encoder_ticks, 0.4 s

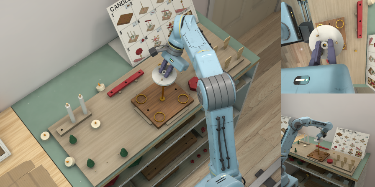R joints 22 23 -6 86 -4 109 21, 517 -124 238, 0 54 -84, 100 1 1, 17. Torso joints 451. Base. Camera -111 452 1400, 44 -32 -84, -65 -76 -5
2300,2304,1975,3022,2005,3283,2290,17,451,0,0,2048

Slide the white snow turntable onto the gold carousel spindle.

2297,2309,1973,3035,2017,3261,2291,0,451,0,0,2048
